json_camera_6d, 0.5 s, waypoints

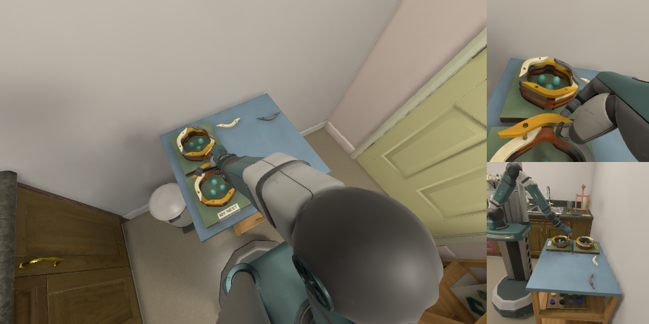R -123 6 699, -42 42 81, -2 -89 46, 3, tips 15 34 124, 16 60 126, 6 44 69. Base. Head 62 63. Camera 740, 0 -45 -89
{"arm": {"position": [-0.123, 0.006, 0.699], "rotation": [-0.910, -0.173, -0.378, -0.019, -0.890, 0.455], "gripper": 0.003, "thumb": [0.015, 0.034, 0.124], "index": [0.016, 0.060, 0.126], "middle": [0.006, 0.044, 0.069]}, "base": [0.000, 0.000, 0.000], "head": [1.083, 1.100]}

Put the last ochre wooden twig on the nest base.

{"arm": {"position": [-0.123, 0.009, 0.704], "rotation": [-0.918, -0.146, -0.369, -0.042, -0.889, 0.455], "gripper": 0.000, "thumb": [0.015, 0.038, 0.123], "index": [0.016, 0.056, 0.125], "middle": [0.006, 0.044, 0.069]}, "base": [0.000, 0.000, 0.000], "head": [1.083, 1.099]}
